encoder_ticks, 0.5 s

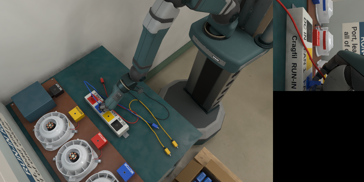R joints 2 51 111 -43 -51, 679 -43 53, 49 -49 -72, 80 59 14, 0, tips 13 37 124, 18 59 126, 7 45 64. Torso joints 652. Camera 793 427 914, -29 -44 -85, -83 56 -1
2076,2624,3314,1561,1465,0,13,37,124,18,59,126,7,45,64,652

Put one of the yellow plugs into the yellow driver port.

2058,2519,3385,1598,1468,29,15,17,124,15,77,125,6,44,75,652
